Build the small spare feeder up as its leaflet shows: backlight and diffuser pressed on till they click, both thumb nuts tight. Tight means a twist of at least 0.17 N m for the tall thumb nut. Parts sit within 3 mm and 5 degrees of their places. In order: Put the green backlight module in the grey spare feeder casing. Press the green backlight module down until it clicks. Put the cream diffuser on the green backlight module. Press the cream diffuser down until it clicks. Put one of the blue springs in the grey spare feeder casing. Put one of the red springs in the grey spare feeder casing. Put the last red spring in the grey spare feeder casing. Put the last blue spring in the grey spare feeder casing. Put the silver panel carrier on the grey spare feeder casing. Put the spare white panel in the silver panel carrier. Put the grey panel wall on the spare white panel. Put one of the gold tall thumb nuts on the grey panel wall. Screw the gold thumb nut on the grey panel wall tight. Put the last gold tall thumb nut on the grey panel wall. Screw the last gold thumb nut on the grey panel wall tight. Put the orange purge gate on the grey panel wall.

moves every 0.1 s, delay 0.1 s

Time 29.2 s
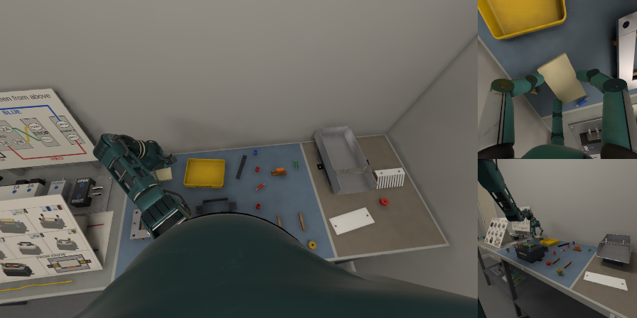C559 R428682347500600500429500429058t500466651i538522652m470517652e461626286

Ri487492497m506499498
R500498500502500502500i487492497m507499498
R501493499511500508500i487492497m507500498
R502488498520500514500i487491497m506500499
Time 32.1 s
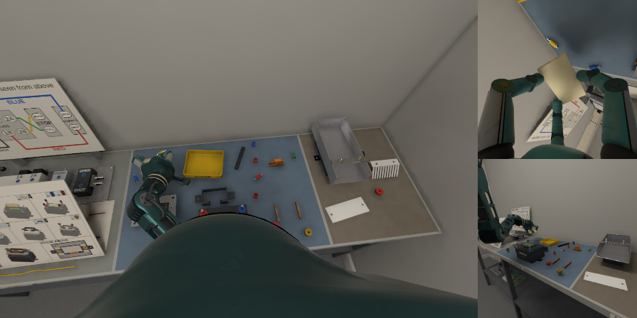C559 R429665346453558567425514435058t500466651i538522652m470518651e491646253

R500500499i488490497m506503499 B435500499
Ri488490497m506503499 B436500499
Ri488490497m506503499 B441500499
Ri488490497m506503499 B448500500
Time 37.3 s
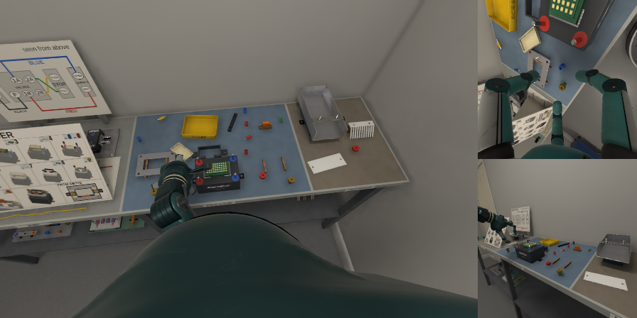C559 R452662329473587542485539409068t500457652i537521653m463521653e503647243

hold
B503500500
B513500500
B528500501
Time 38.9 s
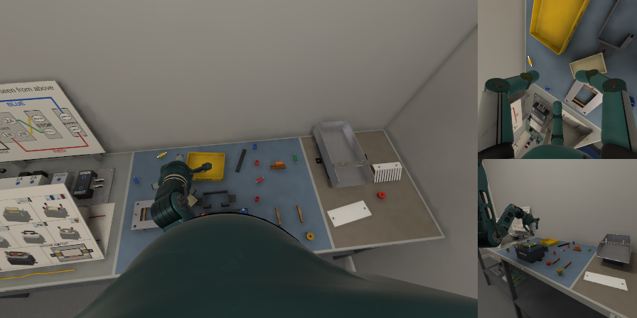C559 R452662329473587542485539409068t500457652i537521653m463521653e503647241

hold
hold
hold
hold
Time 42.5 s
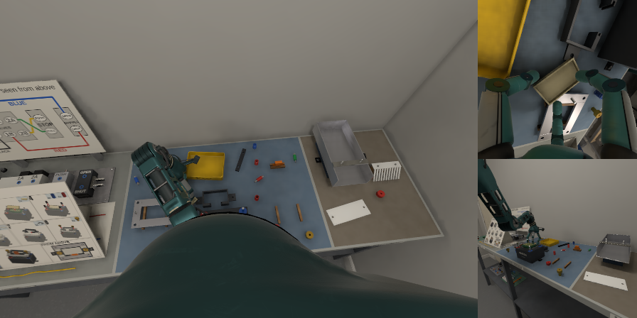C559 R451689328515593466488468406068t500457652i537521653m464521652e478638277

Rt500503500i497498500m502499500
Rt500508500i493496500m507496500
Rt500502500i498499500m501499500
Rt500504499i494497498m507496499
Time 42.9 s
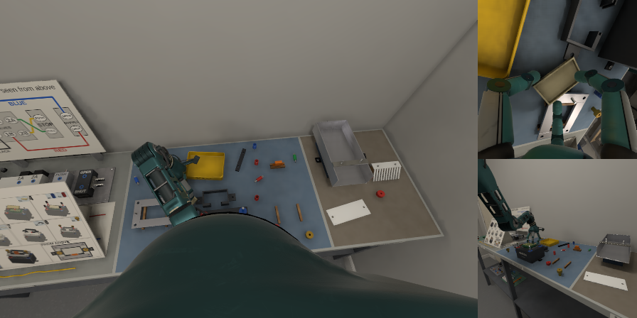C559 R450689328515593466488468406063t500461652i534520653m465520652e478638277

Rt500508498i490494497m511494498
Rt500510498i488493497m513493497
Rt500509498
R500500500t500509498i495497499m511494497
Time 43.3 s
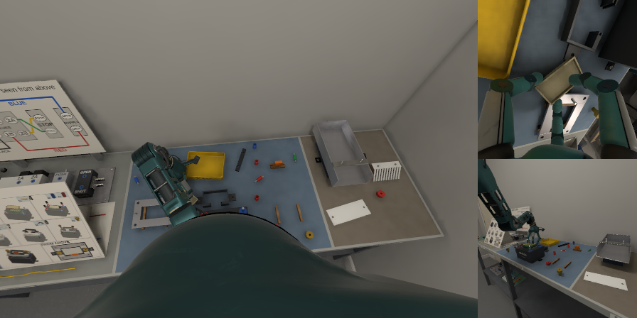C559 R451689327515593466488468406049t500464652i524514650m470517652e478638277

hold
hold
R501497501
R501494501
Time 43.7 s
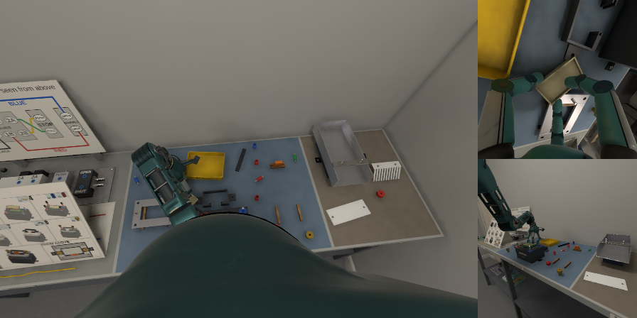C559 R451689328515593466488468406045t500465652i519511649m470517652e478638277

R501489501
R500486500
R500484500
R500484499
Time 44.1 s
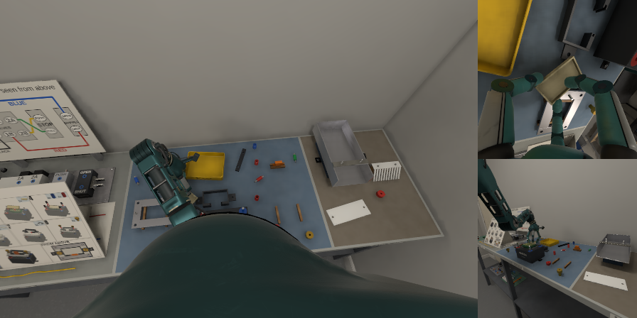C559 R451685328515593467488468406045t500465652i519511649m470517652e478638278

R500490500
R500496500
hold
hold
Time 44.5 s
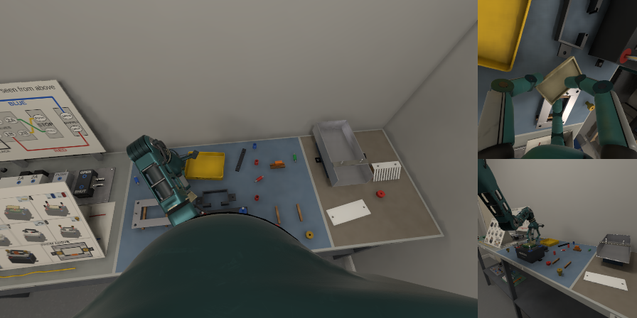C559 R451681328515593467488468406045t500465652i519511649m470517652e477637278

R492495510507504504500
R484491519515507508500
R480489523519509511500
R481490522520509511500
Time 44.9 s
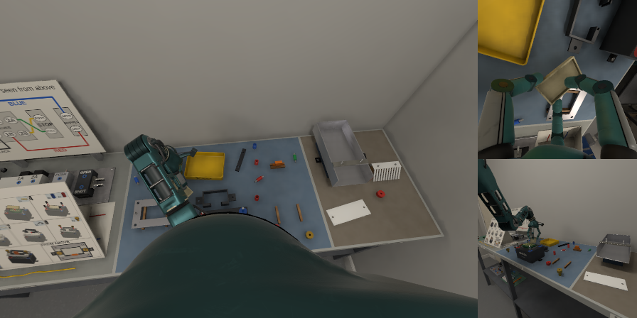C559 R446679333506597479483480403045t500465652i519511649m470517652e477638278

R482491522520509511500
R482493521519509510500
R482495520519509510500
R482496519519509511500
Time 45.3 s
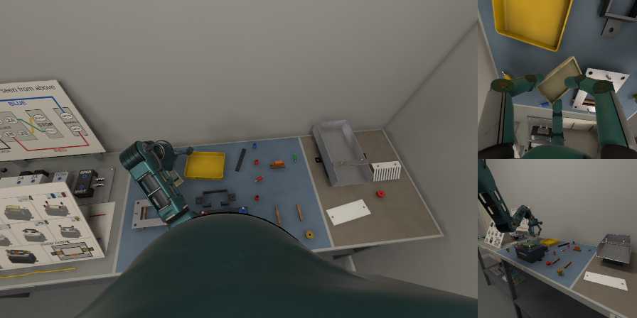C559 R438676343490599506472503404045t500465652i519511649m470517652e478639274

R483497518519509511500
R485499517519509511500
R486501515520508510500
R488503513520509510500
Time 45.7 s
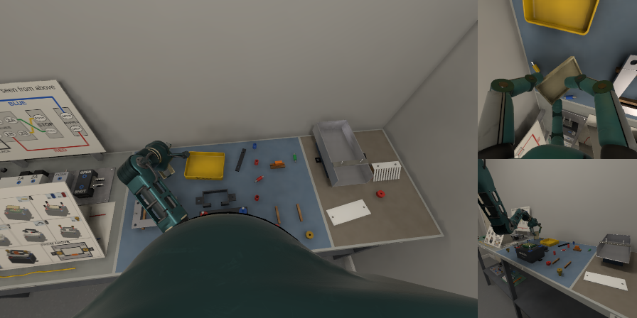C559 R431674351478591535458523412045t500465652i519511649m470517652e479641269

R489504511519509511500
R490506510519509511500
R491508508519509511500
R493509505519509511500
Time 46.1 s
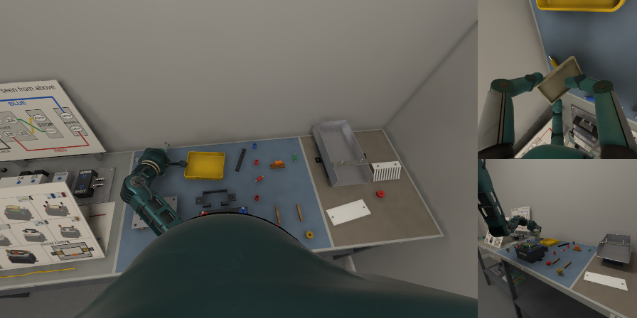C559 R427676357473574561443539427045t500465652i519511649m470517652e481643264

R495510503519509511500
R496511502520510511500
R497511502520510511500
R497511501518508510500
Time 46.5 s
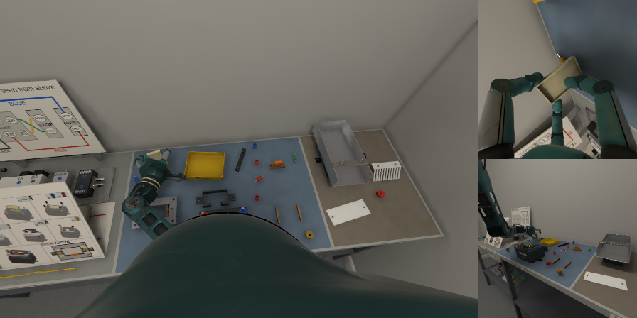C559 R425680359473550582428546448045t500465652i519511649m470517652e479643263

R498506501512505507500
hold
hold
hold
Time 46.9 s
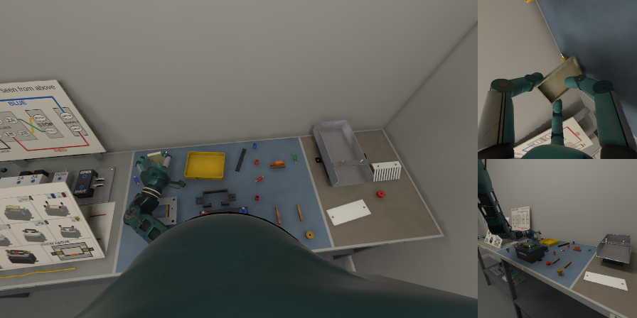C559 R424682359475536590422547459045t500465652i519511649m470517652e473640265

hold
R500500500
hold
hold
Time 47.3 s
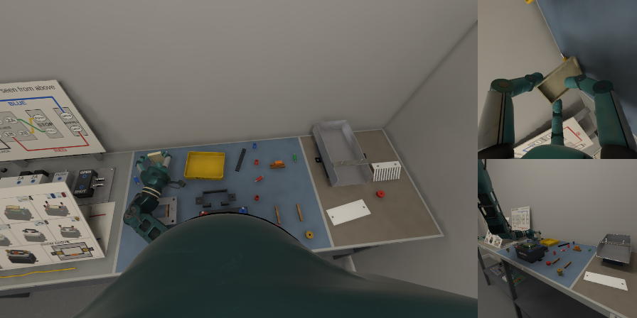C559 R424682359475536590422547459045t500465652i519511649m470517652e473640265

hold
R500501502
R499502504
R499502505
R499503503
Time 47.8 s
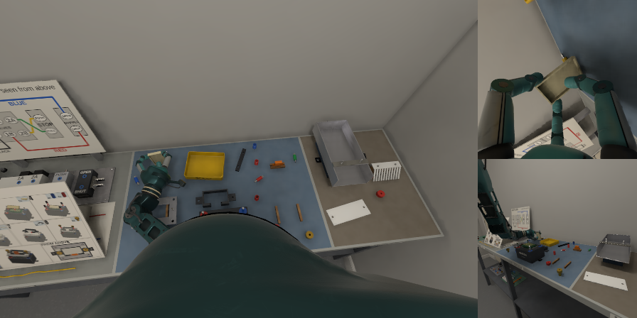C559 R424682360475536590422547459045t500465652i519511649m470517652e472640266

R499503501
R500502498
R502502494
R504503490
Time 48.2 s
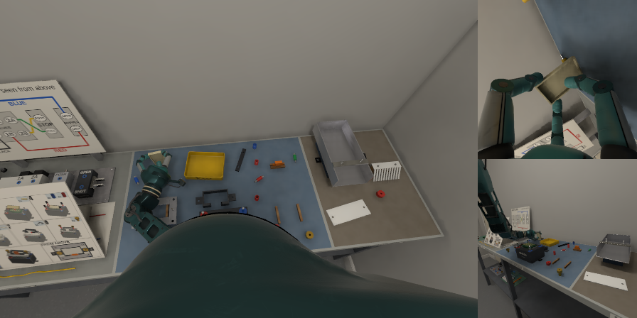C559 R424683361475536590422547459045t500465652i519511649m470517652e471639267

R504503487
R504503486498500499500
R504503486496500498500
R504503486493500498500
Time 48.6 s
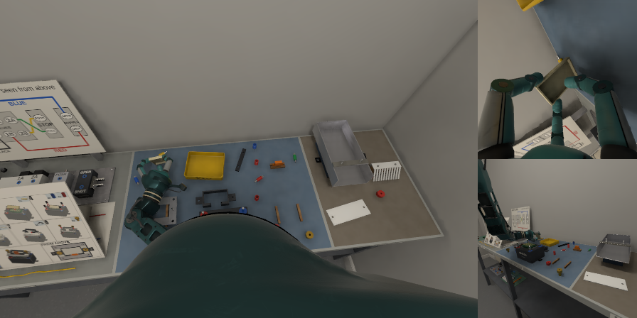C559 R425684356475537589422547459045t500465652i519511649m470517652e475641263

R505503486490500497500
R505502487489500497500
R503502491492499498500
hold
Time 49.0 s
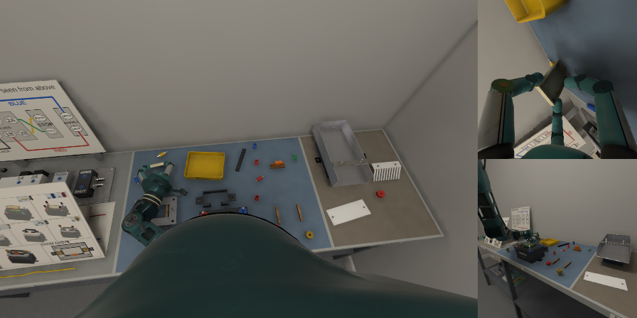C559 R427685350477549584424544453044t500465652i519511649m470517652e480644259

hold
hold
R501501498493500498500
R503502494486500496500
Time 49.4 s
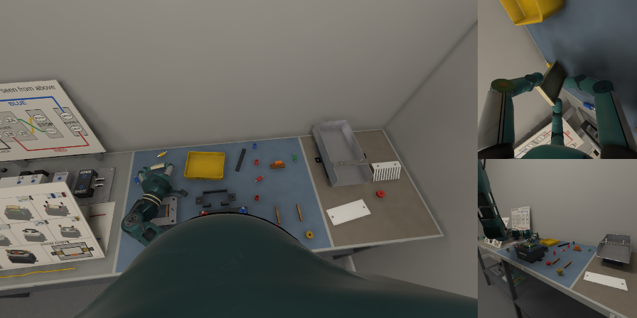C559 R427685349476551583424543451045t500465652i519511649m470517652e481644258

R503503492483500495500m510493497
R503503493482500494500m509493497
R502503494481500494500m509493497
R502504494481500494500m510493497
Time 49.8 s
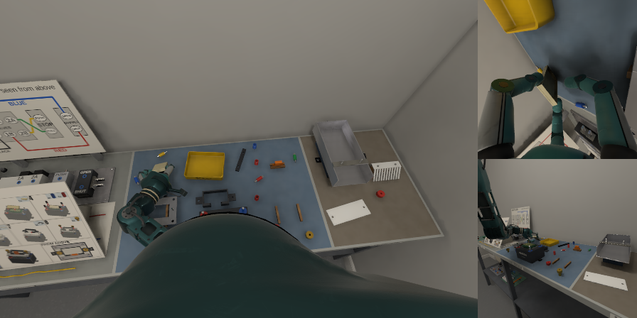C559 R429687346480569569427537443045t500465652i519511649m470517652e481644259

R501504495481500494500m510493497
R501504496481500494500m510493497
R501503497481500494500t500510498i498499500m510492497
R501504498481500494500m510493497
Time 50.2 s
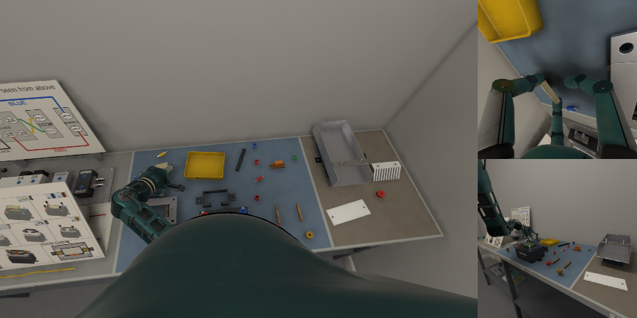C559 R429689343487587548429526434042t500467652i519511649m472516652e477642263

R500504499482500495500m510492497
R500504500484500495500m511492496
R500503500485499495500m511492496
R500502500485500496500t500506498i502501500m508494497
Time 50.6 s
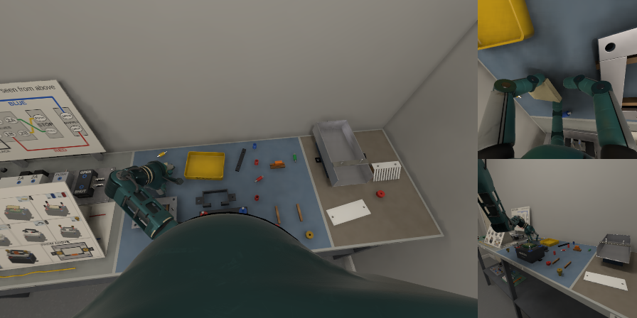C559 R430691341494597525431513429040t500468652i518510649m472516652e471638271

R500502500486500496500t500505498i504502501m506495498
R500503501487500496500i504503501m505495498
R500503501488500496500t500508498i501500501m508494498
R500501501490500497500t500510497i497498499m511492496
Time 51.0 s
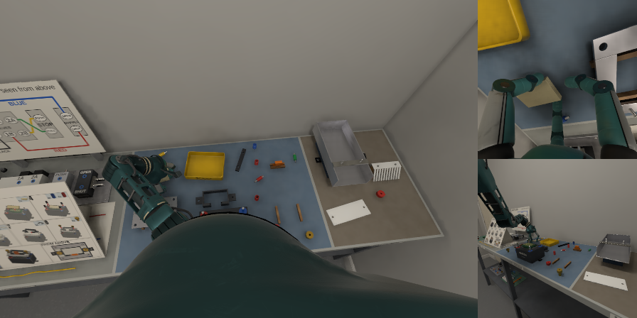C559 R430692341499600505432503427044t500466652i521512650m471517652e466632279

R500500501491500497500m512491496
R499500501493500498500m512491495
R500500501496500499500m512491495
Rm512491496
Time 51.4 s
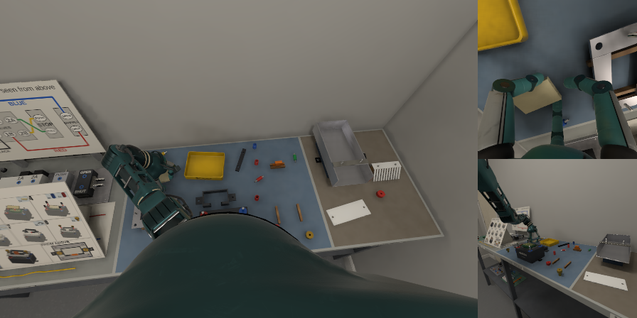C559 R430693341503600492432496427043t500466652i518510649m470517653e462627286

R500500500m512491496
Rm513491496
R500499500m513491495
R500494500m513491495
R500486500m513491495
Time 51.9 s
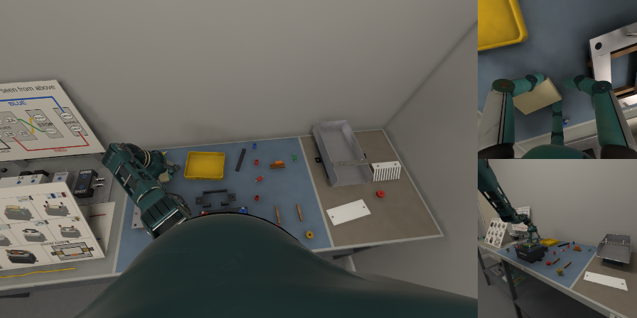C559 R430693341503599491432495427043t500465652i518510649m470517653e461626286

R500478500m513491495
R500474500m513491495
R500481500m513491495
Rm513491495
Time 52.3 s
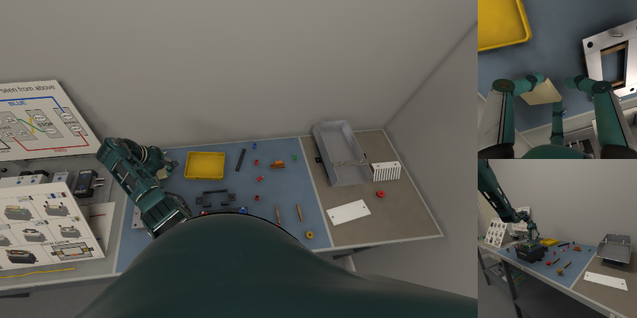C559 R430685341503600491432495427043t500465652i518510649m470517653e462627286

R500499500m513491495
Rm513491495
R500498500m513491495
R500487500m513491495
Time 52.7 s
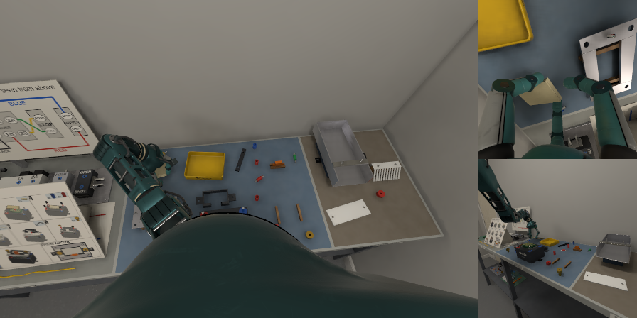C559 R430683341503599490432495427043t500465652i518510649m470517653e462627286

R499476501502500501500m513491495
R498477503510500507500m513491495
R497486504518500513500m513491495
R497493505523500517500m513491496
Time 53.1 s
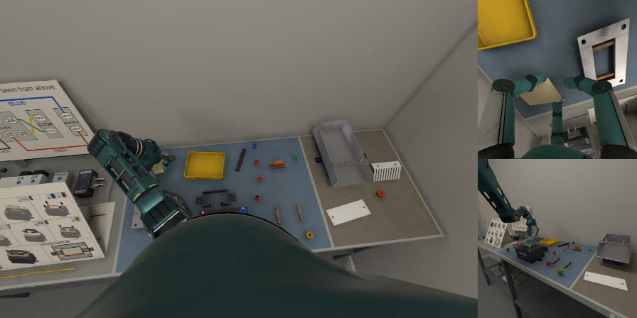C559 R429676342500600496432497427043t500465652i518510649m470517653e463628284

R496494505524501518500m513491496
R497495504524501518500m513491495
R497496504524500518500
R498496503524500518500
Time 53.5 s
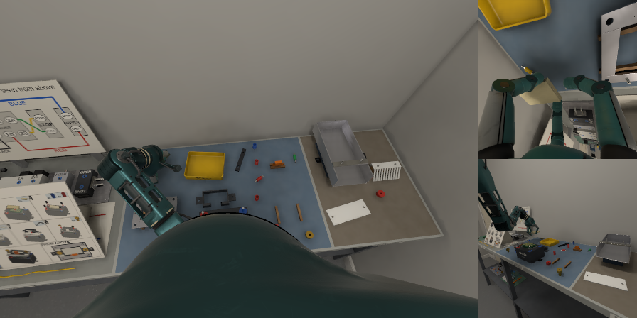C559 R427672345476593529431504428043t500465652i518510649m470517653e474639271

R499494501524500518500
R501490499523501518500
R501487498521500516500
R501490499513500510500
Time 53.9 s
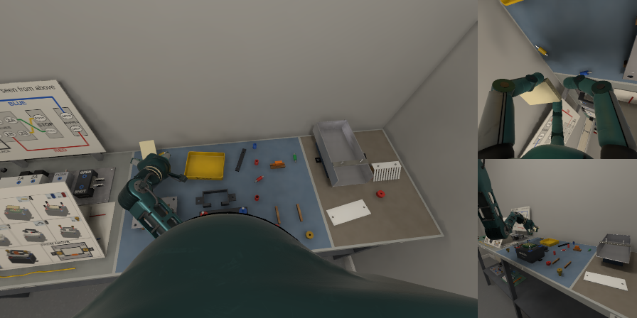C559 R426669346455569557429511431043t500465652i518510649m470517652e487645258

R500496500505500504500
hold
hold
hold
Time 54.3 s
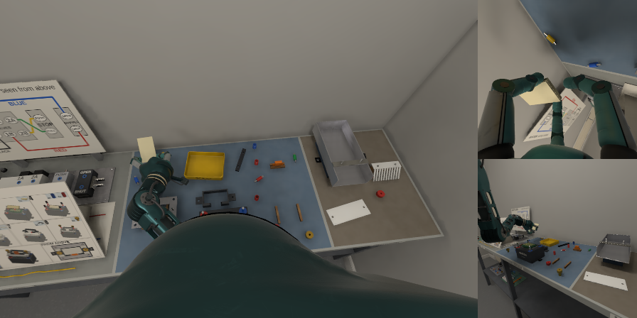C559 R426666346450558564428512432043t500465652i518510649m470517652e491646254

R500500499
B496500500
B484500500
B468500500
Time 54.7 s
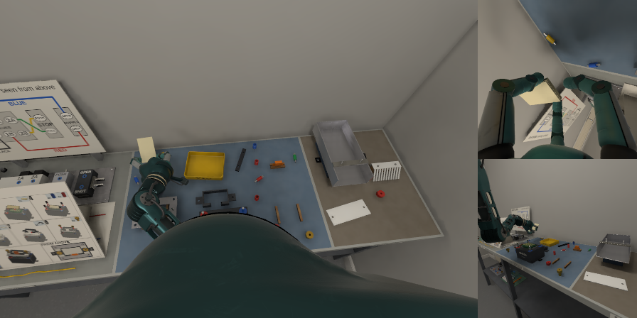C559 R426666346450558564428512432043t500465652i518510649m470517652e491646253

B454500501
B447500501
B446500501
B454500500
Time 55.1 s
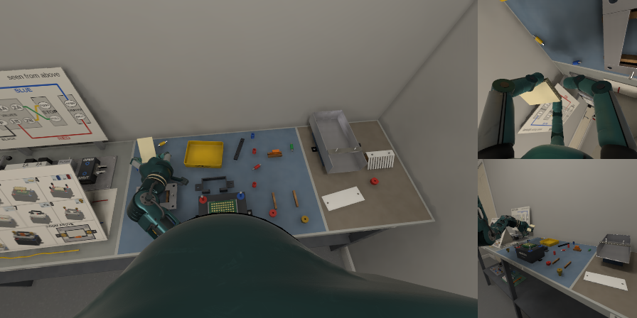C559 R426666346450558564428512432043t500465652i518510649m470517652e491646254

B467500500
B485500500
hold
hold
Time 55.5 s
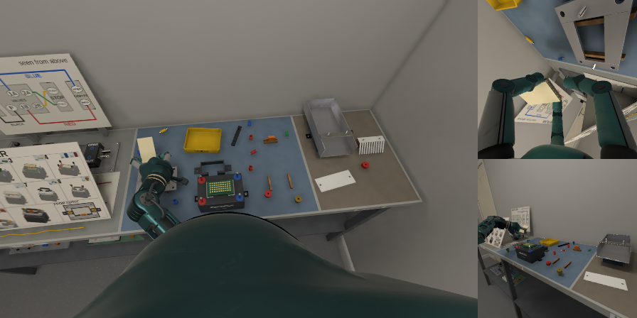C559 R426666347450557565428513432043t500465652i518510649m470517652e491647256

hold
hold
hold
hold
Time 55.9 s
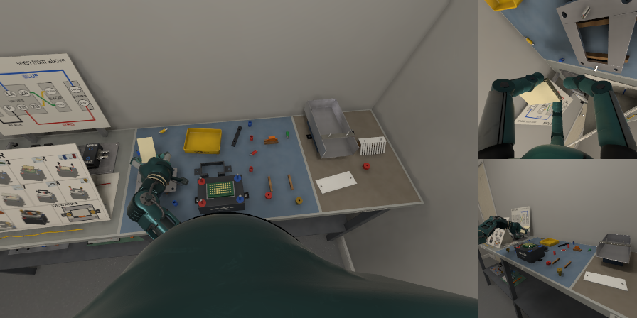C559 R426666346450558564428512432043t500465652i518510649m470517652e491646253

hold
hold
R516492515493510509500
R532484526487521519500
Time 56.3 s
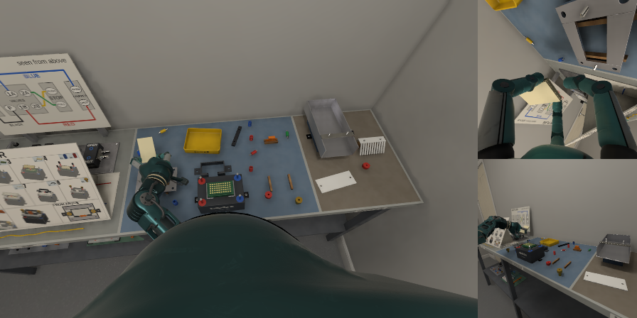C559 R426666346450558564428512432043t500465652i518510649m470517652e491646254

R537484527481528527500
R532492520478531531500
R527497516477532533500
R523499513477532533500
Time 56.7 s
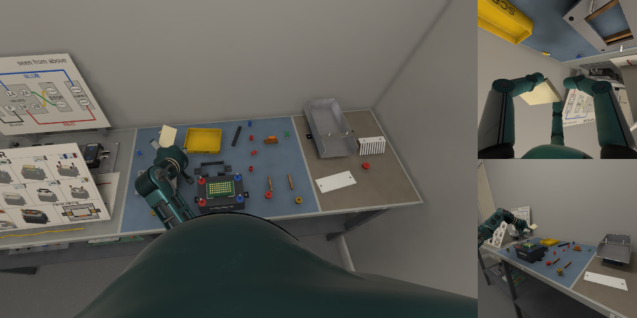C559 R439661356453557568412470464043t500465652i518510649m470517652e488645261

R521499511477531534500
R521499510478531535500
R521500509478531535500
R520499509478531535500
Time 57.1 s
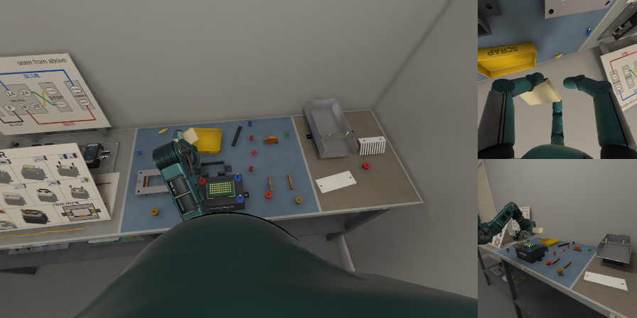C559 R449661361456556570434427518043t500465652i518510649m470517652e489643269

R520499508479530535500
R519500508479530536500
R519500507480530537500
R519499506480530537500
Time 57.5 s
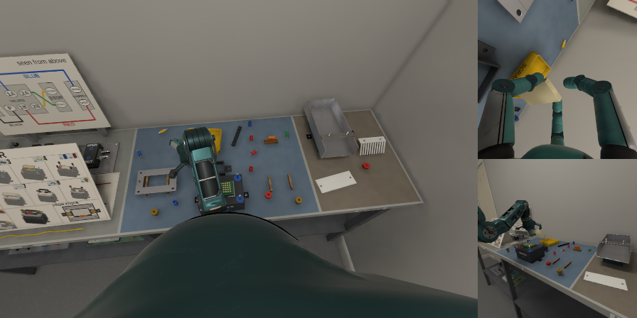C559 R457661364459556572493420559043t500465652i518510649m470517652e493642275

R520499504480530537500
R520499502480530536500
R520500500479531536500
R521499498478531535500
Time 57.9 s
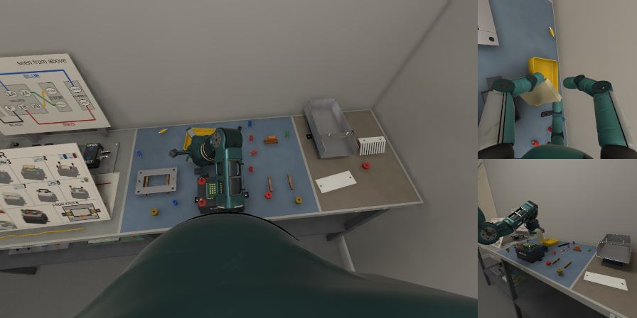C559 R465660366462557573557452567043t500465652i518510649m470517652e499643274

R522499495476530533500
R522499493475530531500
R522499490473531529500
R522499486472531526500
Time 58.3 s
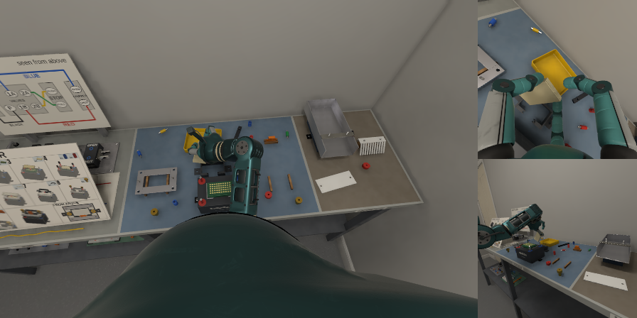C559 R474660364465564569592508539043t500465652i518510649m470517652e503644269

R522499482471531523500
R523499479470530520500
R523499475469529516500
R523499472467527513500
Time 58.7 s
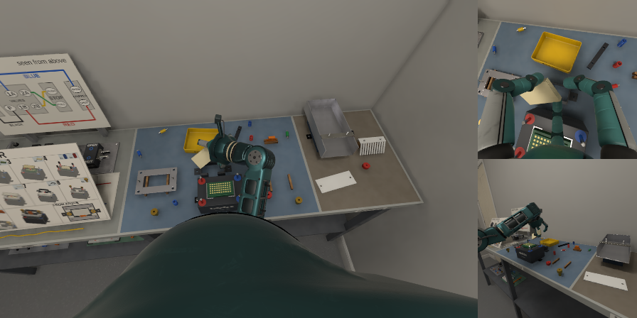C559 R484660357469578554588545486043t500465652i518510649m470517652e504645263

R522501467466525510500
R522503462465522507500
R521506457464518504500
R519511457466513502500
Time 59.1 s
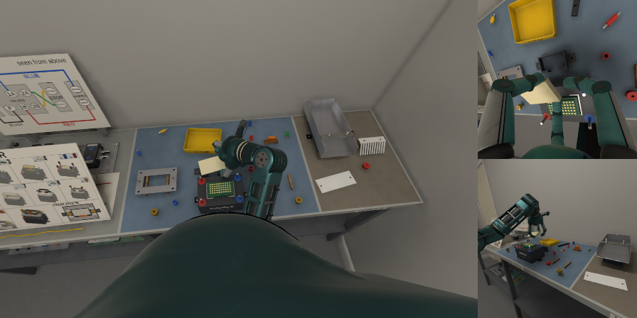C559 R493661343470592524567538436043t500465652i518510649m470517652e506646262

R513522469477507500500
R507532483488502500500
R502525493
hold
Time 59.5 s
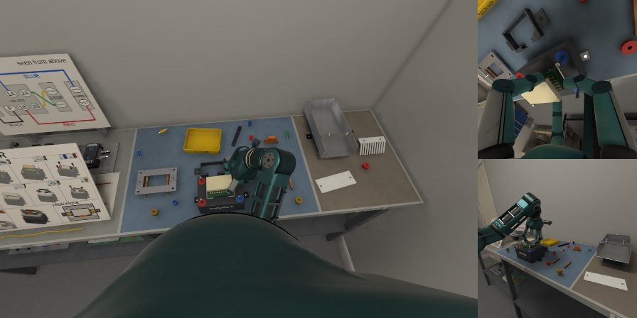C559 R499669329469595496557515419043t500465652i518510649m470517652e506646261

hold
hold
R500501499501500501500
R501503498502501502500
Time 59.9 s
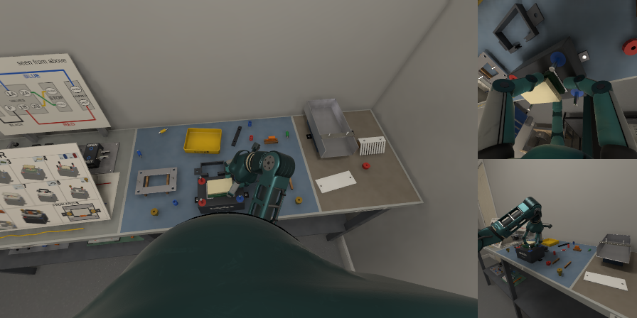C559 R499672328469595495557514419043t500465652i518510649m470517652e506646260

R501505498
R500505499501500500500
R499502500501500494500
R498500500501500488500
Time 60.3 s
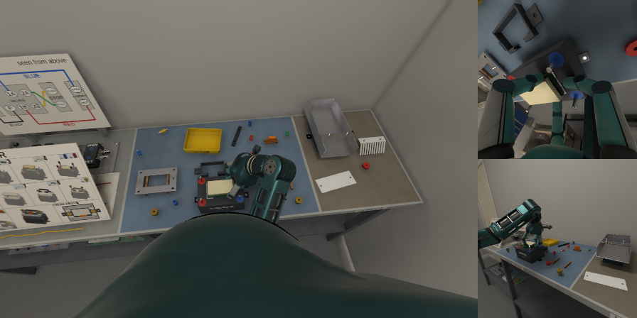C559 R499674328468595497556516419043t500465652i518510649m470517652e506646258

R498498500501500484500
R498498500502500484500
R497497499502500484500
R498498499502500486500t500508499m511494497
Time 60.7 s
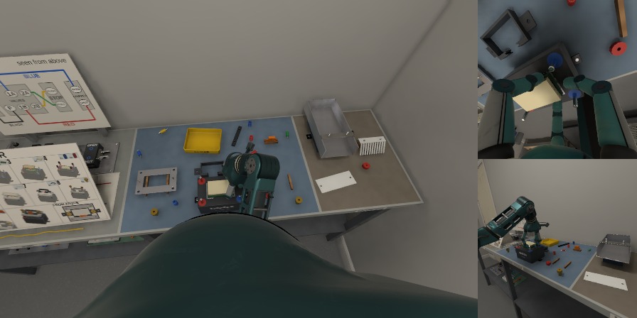C559 R499673328489599499559506419043t500465652i518510649m470517652e503646257

R499498500501500491500t500503499m504498499
Rt500500499m499500500
Rt500499499i501501500m499501500
Rt500499500i502501500m499501500
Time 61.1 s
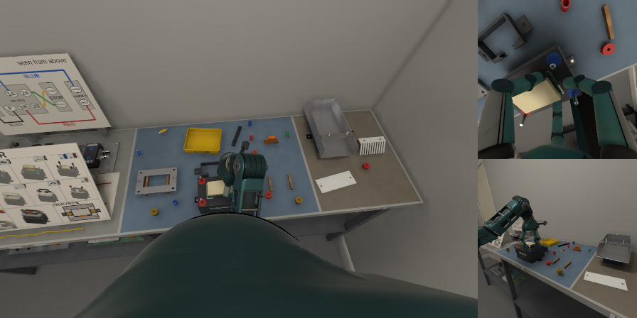C559 R499672328500600500559500419045t500464652i518510649m468518653e502647256

Rt500498500i503502500m498501500
Rt500495500i508505501m495503500
Rt500493500i514508503m494503500
Rt500496500i514508503m497502500
